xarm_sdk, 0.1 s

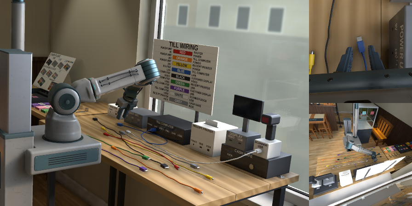R 574 344 878, 1 46 -89, 99 9 5, 31. Base. Camera -694 -1531 1410, 61 77 -19, 79 -61 7
arm.set_servo_cartesian([574.0, 344.2, 878.0, 176.6, -27.4, 96.6])
arm.set_gripper_position(239)
base.move(0.0, 0.0, 0.0)

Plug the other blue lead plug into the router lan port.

arm.set_servo_cartesian([574.0, 345.7, 872.9, 175.9, -27.4, 99.0])
arm.set_gripper_position(192)
base.move(-0.1, 0.0, 0.0)
